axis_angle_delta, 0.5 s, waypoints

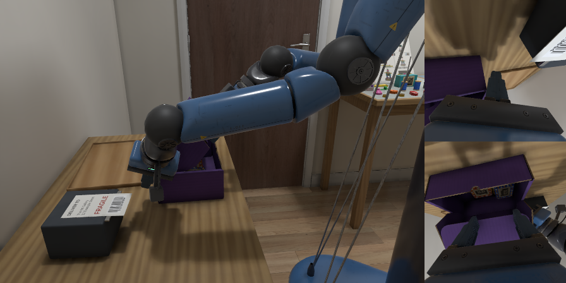R 503 56 945, 70 12 -70, -17 99 0, 76. L 645 161 859, 38 -51 -78, 93 16 34, 0. Base. Camera 442 774 1211, 7 -92 -38, -100 -7 -3

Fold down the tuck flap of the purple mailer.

right position: -1.1 -0.1 2.4; rotation: -0.66 0.58 -0.48 0.2; gripper: 7.6
left position: -0.1 0.0 -0.2; rotation: 0.44 0.56 -0.70 0.1
base: 0.0 0.0 0.0
